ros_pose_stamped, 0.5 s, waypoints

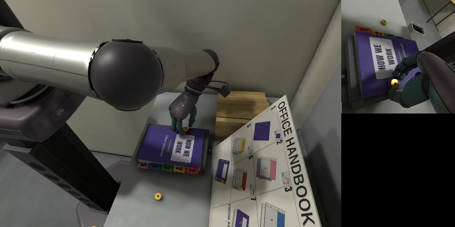R 428 133 68, 0 1 -100, -63 -78 -1, 26, tips 15 26 124, 23 68 125, 7 67 126, -10 40 66, -22 39 60. Base. Camera 535 -267 586, -25 64 -72, 97 22 -13
pose: {position: {x: 0.4281, y: 0.1328, z: 0.0675}, orientation: {x: -0.944, y: 0.331, z: 0.004, w: 0.005}}
gripper: {position: 0.0260}
thumb: {thumb_x: 0.0149, thumb_y: 0.0265, thumb_z: 0.1244}
index: {index_x: 0.0234, index_y: 0.0676, index_z: 0.1255}
middle: {middle_x: 0.0066, middle_y: 0.0674, middle_z: 0.1256}
ring: {ring_x: -0.0101, ring_y: 0.0399, ring_z: 0.0662}
little: {little_x: -0.0215, little_y: 0.0387, little_z: 0.0596}
base: {forward: 0.0000, left: 0.0000, turn_left: 0.000}

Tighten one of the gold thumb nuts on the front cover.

pose: {position: {x: 0.4282, y: 0.1336, z: 0.0681}, orientation: {x: -0.957, y: -0.290, z: -0.001, w: 0.000}}
gripper: {position: 0.0263}
thumb: {thumb_x: 0.0151, thumb_y: 0.0265, thumb_z: 0.1244}
index: {index_x: 0.0232, index_y: 0.0677, index_z: 0.1255}
middle: {middle_x: 0.0066, middle_y: 0.0673, middle_z: 0.1257}
ring: {ring_x: -0.0101, ring_y: 0.0398, ring_z: 0.0661}
little: {little_x: -0.0213, little_y: 0.0386, little_z: 0.0597}
base: {forward: -0.0003, left: -0.0002, turn_left: 0.000}
